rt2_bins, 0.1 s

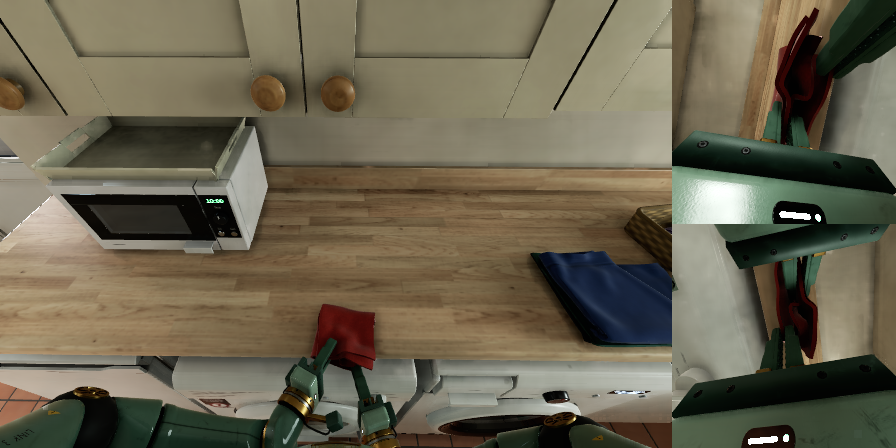R 296 -46 908, 96 26 -13, 13 4 99, 6. L 342 12 932, 87 -47 -16, -18 0 -98, 9. Base. Head 0 46. Camera 99 0 1583, 70 0 -72, 0 -100 0

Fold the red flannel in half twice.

0 128 128 127 128 128 128 247 128 128 128 128 128 128 242 128 128 128 128 128
